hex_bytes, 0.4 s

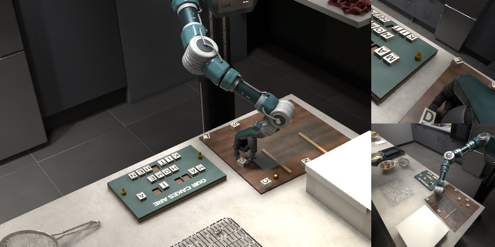R 104 1236 1561, -20 95 -22, -73 1 69, 14, tips 15 25 125, 15 66 126, 6 44 74, -10 40 66, -22 39 60. Base. Camera 1268, -4 57 82, 100 7 0

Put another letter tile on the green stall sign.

82C80476F800800800FFF80C87B7D98187747CD8017FE7E28008007D98067FF7DD800800800
